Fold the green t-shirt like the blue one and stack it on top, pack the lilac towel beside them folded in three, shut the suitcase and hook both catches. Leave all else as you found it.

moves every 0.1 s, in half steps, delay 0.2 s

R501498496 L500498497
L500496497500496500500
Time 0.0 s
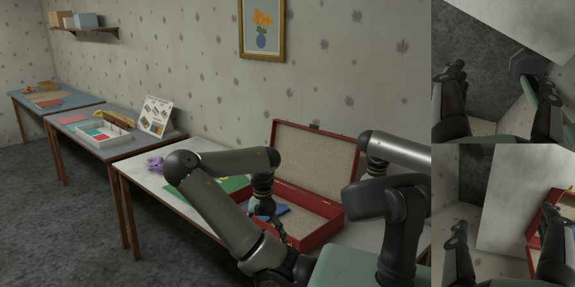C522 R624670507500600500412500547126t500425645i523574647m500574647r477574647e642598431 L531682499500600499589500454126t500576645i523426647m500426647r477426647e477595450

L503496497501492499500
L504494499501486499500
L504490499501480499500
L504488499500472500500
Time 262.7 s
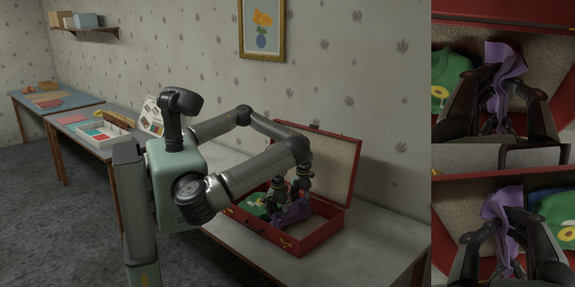C522 R557720578501600507435495576006t500490644i523505645m500513648r477508646e559613506 L586720603492600501565506424006t500510643i523493645m500487646r477493645e527619622

R525528466 L523528467504500501500
R525524468503500503500e509512473 L522522468
R521518473 L518518473501500501500
R514512480503500500500r500496499 L514514480501500501500
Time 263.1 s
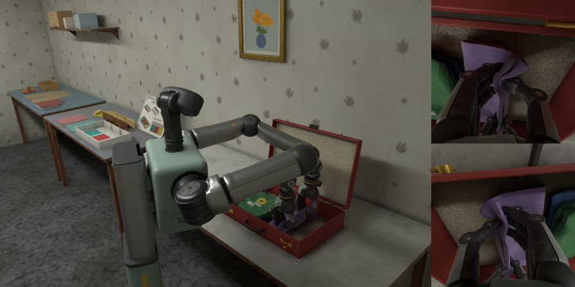C522 R564726571498600510435491575006t500490644i523505645m500513648r477508646e562617499 L592726596490599503565509424006t500510643i523493645m500487647r477493645e531626610

R508508486 L508508486
R504504493 L504504493
Rm500491497
Rt500508497
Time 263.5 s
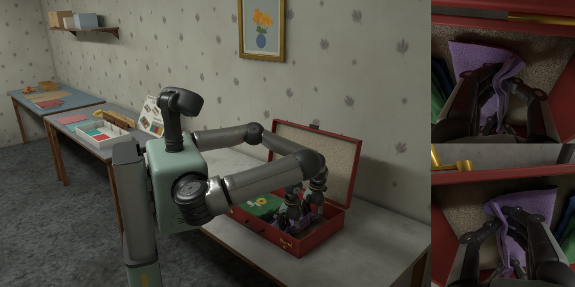C522 R567729568497599512435490575006t500490644i523505645m500513648r477508646e563618496 L595729592489599504565510424006t500510643i523493645m500487647r477493645e533630602

L497498500
hold
hold
R501500496 L499500499
R503500494t500502498i500503501m500496498r500501500 L501500496t500499499i500496501m500502499r500497500
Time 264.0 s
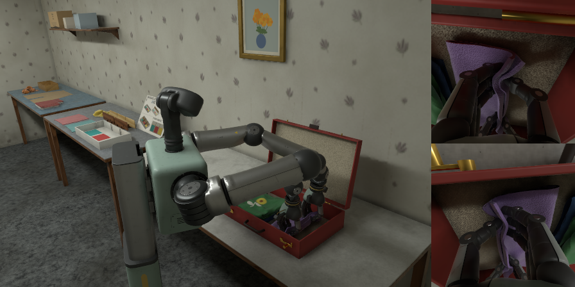C522 R567729568498599511435490575006t500490644i523506645m500513648r477508646e563618496 L595729592490599504565510424006t500510643i523493645m500487647r477493645e533630602

R504500493t500488501i500516502m500509499r500514501 L503500494t500513501i500484502m500490500r500485501
R505500491497500497500t500477501i500521501m500519499r500520501 L504498493499500499500t500524502i500475502m500481500r500478502
R505500491494500497500t500475501i500522501m500520499r500522501 L503498491497500497500t500525502i500477501m500480500r500477501
R503498494494500497500t500482500i500523499m500518499r500521499 L501498493496500496500i500480500m500483500
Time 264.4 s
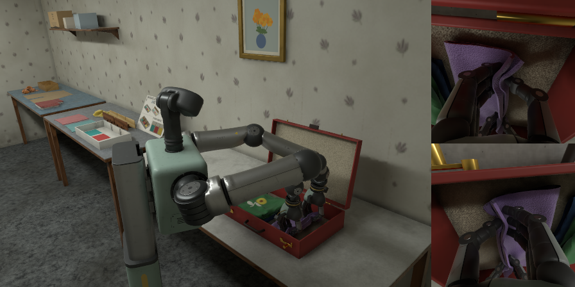C522 R568729566498599511435490575014t500485644i523513646m500517647r477514646e563617495 L596729591490599504565510424015t500515644i523485646m500482647r477485646e533631601

R501496496497500497500i500519499m500510499r500518499 L501496496496500496500t500509500i500485499m500488499r500489500
R503494494497500497500t500496500i500514499m500503500r500511499 L500496497497500497500i500489499m500491499r500493500
R504496493496500496500i500503500m500499500r500501500 L500496494497500497500i500499500r500495500e501514499
R503496494496500496500i500496501r500496501 L501496493496500496500i500504501m500501501e501516504
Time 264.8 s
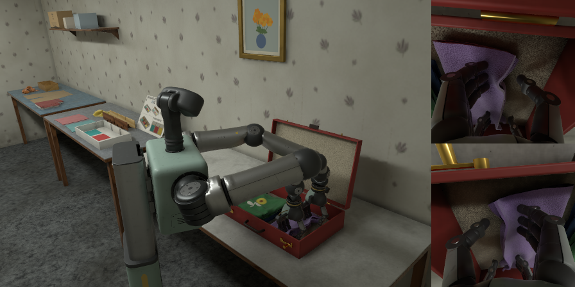C522 R569729565500600508435494576054t500465645i523538646m500536646r477538646e562617496 L598729589492600501565506424055t500536645i523462646m500463646r477466647e533630602

R504494496497500497500i500494501r500495501 L501496496i500506501m500505501r500501500e503510503
R503494497497500497500 L500494497497500497500i500504500r500503500
R501492496497500497500i500497500r500498500 L500490494497500497500m500504500
R501486496496500496500 L501486496496500496500
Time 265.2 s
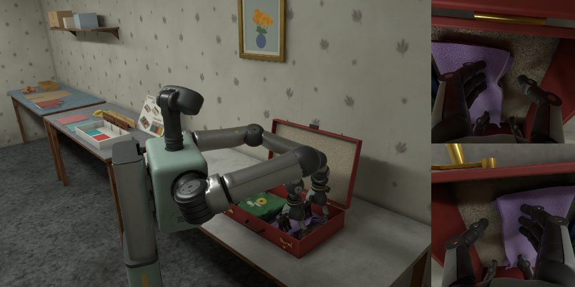C522 R571729564502600505435497576054t500464645i523537647m500535646r477536647e562616497 L599729588494600499565503424056t500536645i523464647m500463647r477463647e533631604

R499484496 L499484499
R499476499 L497476500
R499462499 L496462499
R497450500e493468496 L494450500
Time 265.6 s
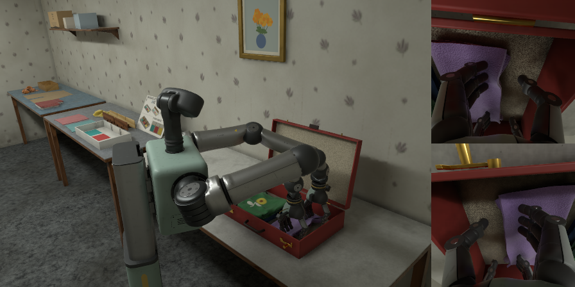C522 R571726563504600503435500576054t500464645i523535647m500535646r477535647e561613497 L600726587496600497565500424053t500536645i523465646m500465647r477465647e532629607

R494440503e490462496 L494440503
R493432507e489462495 L492432506
R490432507e486464495 L490432507
R489432509500502500500e484464496 L489432509
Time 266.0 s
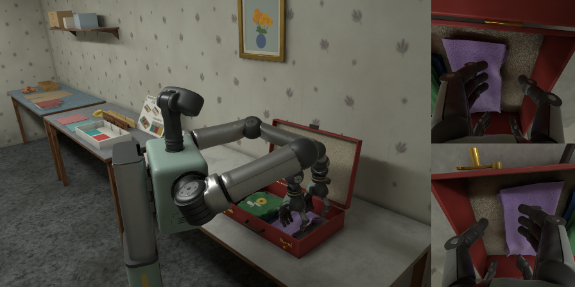C522 R571714563504600503435500576054t500464645i523535647m500535646r477535647e559605495 L599714588496600497565500424053t500536645i523465646m500465647r477465647e531620608

R490440510e486470500 L487440510
R492452509 L487450510
R493472507 L492472506
R496490501
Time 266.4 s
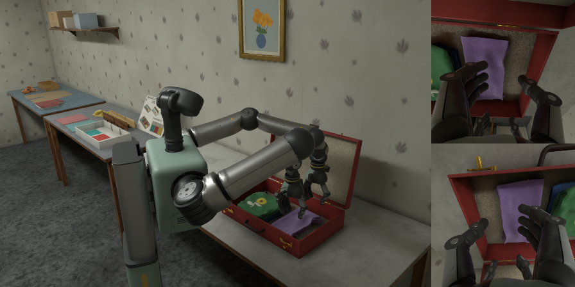C522 R569702565504600503435500576054t500464645i523535647m500535646r477535647e556599494 L598702590497600497565500424053t500536645i523465646m500465647r477465647e529614610

hold
hold
hold
hold
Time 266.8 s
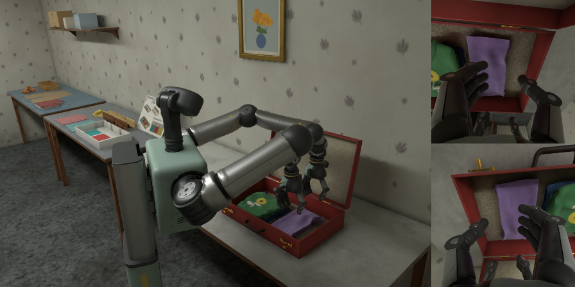C522 R569699566504600503435500576054t500464645i523535647m500535646r477535647e555597495 L597699590496600497565500424053t500536645i523465646m500465647r477465647e528612611

hold
L493498499
hold
hold
hold
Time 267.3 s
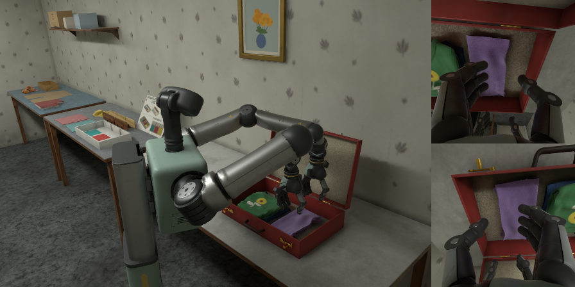C522 R569699566504600503435500576054t500464645i523535647m500535646r477535647e555597495 L597699590496600497565500424053t500536645i523465646m500465647r477465647e528611611

R499500501 L494492503501496499500
R501500501501500501500 L490482504503492497500
R504502504 L486472509503490494500
R506504506500500503500 L480464512504486493500
